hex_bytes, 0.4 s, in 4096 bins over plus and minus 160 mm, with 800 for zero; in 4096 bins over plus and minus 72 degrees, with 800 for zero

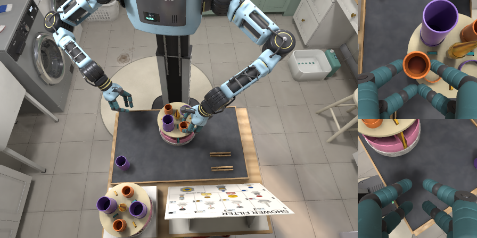R -257 867 528, 46 85 -26, -50 0 -87, 14, tips 19 -15 131, 19 15 131, -19 15 131, -19 -15 131. L 28 844 418, -44 90 -3, -3 1 100, 30, tips 19 22 131, 19 -24 131, -19 -6 126, -19 7 126. Base. Camera 1034, -1 88 47, 100 1 0

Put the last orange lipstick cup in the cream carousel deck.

801803803800800800E058008008008008008008008008008008008007778B7864800800800DC9800800800800800800800800800800800800800800800
